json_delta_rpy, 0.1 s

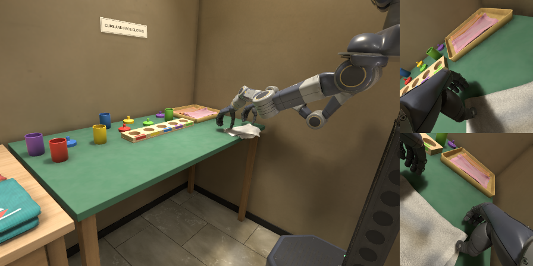R 629 -236 40, 0 5 -100, 100 0 0, 50, tips 14 14 124, 21 79 126, 4 79 125, -12 79 122, -28 81 109. L 671 -38 40, 0 -5 -100, -100 0 0, 50, tips 15 -14 125, 21 -79 126, 4 -79 126, -13 -80 121, -27 -82 109. Base. Camera 18 1061 417, 58 -75 -33, -77 -63 7

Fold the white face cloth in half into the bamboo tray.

{"right": {"position": {"x": -1.4, "y": 1.9, "z": 3.8}, "rotation": {"roll": 0.1, "pitch": -2.4, "yaw": 0.0}}, "left": {"position": {"x": -1.5, "y": 0.4, "z": 4.8}, "rotation": {"roll": -0.3, "pitch": -2.8, "yaw": 0.0}}}
